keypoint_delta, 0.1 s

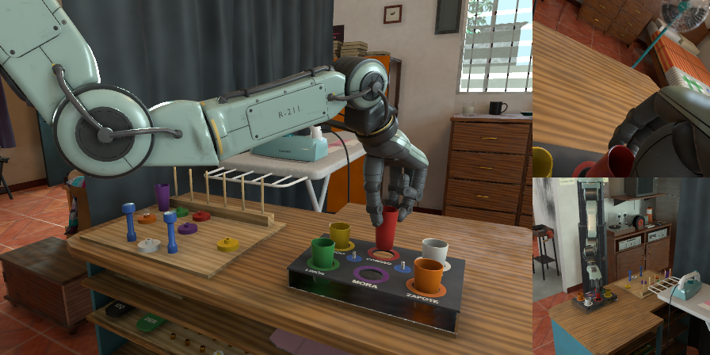R 218 222 637, 0 100 0, 81 0 58, 32, tips 19 28 149, 32 79 151, 8 80 150, -14 50 70. Base. Camera 349, 0 23 97, 100 1 0

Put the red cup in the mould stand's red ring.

R500502501512500508487500491t502508499i499494499m500498499r500500500 B500500500
